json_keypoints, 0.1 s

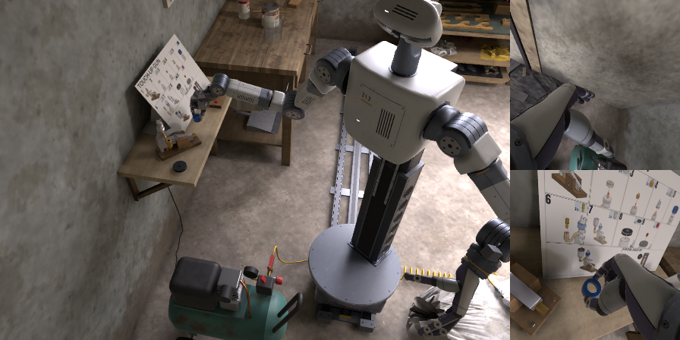R 317 -760 64, 27 2 -96, 6 -100 0, 20, tips 15 23 124, 15 71 125, 6 45 63, -10 42 56, -22 41 52. L 492 411 352, 61 -64 -47, -45 -76 46, 96, tips 15 12 123, 21 -106 124, 4 -106 125, -13 -107 122, -28 -104 102. Base. Camera 984 483 1215, -42 -53 -74, -76 65 -3
{"right": {"points": [284.7, -762.1, 179.4, 316.1, -740.1, 63.9, 318.4, -780.2, 63.9], "thumb": [15.1, 22.8, 123.9], "index": [15.0, 71.3, 125.2], "middle": [6.2, 44.6, 63.2], "ring": [-10.0, 41.9, 56.4], "little": [-21.7, 41.1, 51.6]}, "left": {"points": [419.7, 488.0, 407.8, 466.2, 366.6, 378.5, 518.8, 455.0, 325.0], "thumb": [15.1, 12.0, 123.1], "index": [21.1, -105.7, 124.2], "middle": [4.0, -106.2, 125.3], "ring": [-12.5, -106.9, 121.5], "little": [-28.1, -104.4, 102.2]}, "base": [0.0, 0.0, 0.000]}

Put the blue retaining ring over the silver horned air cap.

{"right": {"points": [313.0, -761.3, 208.4, 341.6, -741.3, 92.9, 347.7, -765.7, 92.9], "thumb": [16.2, 36.4, 120.9], "index": [16.4, 59.1, 122.0], "middle": [6.3, 44.8, 62.8], "ring": [-10.0, 42.2, 55.7], "little": [-21.3, 41.2, 51.5]}, "left": {"points": [419.8, 488.0, 407.8, 466.3, 366.5, 378.5, 518.8, 455.0, 325.0]}}
